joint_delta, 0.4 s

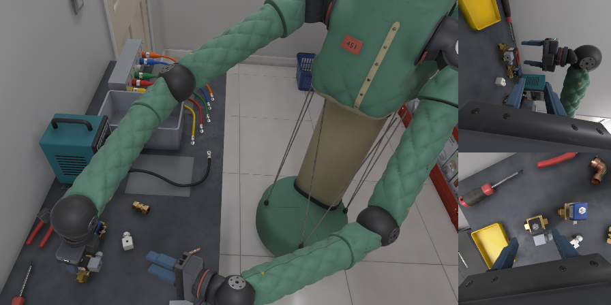R joints 69 21 -61 50 -130 91 -96, 1064 -273 119, 10 -18 -98, -87 -49 0, 68. L joints 42 7 -28 70 -86 54 11, 974 -94 179, 27 -96 -13, -18 -18 97, 38. Torso joints 811. Camera 1147 204 940, -56 -38 -74, -62 78 7

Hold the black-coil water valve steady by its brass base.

R492499492487498477482500 L500499500500500499500500
